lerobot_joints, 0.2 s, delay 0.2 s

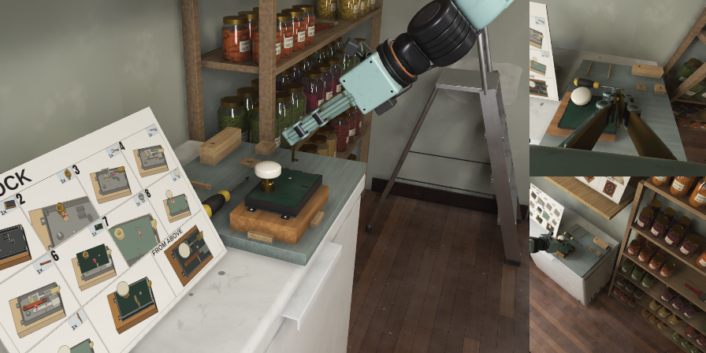R joints -36 40 95 93 -27 112, 947 479 171, 76 0 -65, 0 -100 0, 4. Torso joints 49. Camera 592 1430 559, 37 -82 -43, -91 -41 0
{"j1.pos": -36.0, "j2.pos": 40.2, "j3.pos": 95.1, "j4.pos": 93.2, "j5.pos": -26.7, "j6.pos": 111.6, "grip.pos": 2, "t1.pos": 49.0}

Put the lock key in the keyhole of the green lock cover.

{"j1.pos": -40.6, "j2.pos": 40.9, "j3.pos": 95.4, "j4.pos": 94.6, "j5.pos": -29.5, "j6.pos": 113.9, "grip.pos": 0, "t1.pos": 49.0}
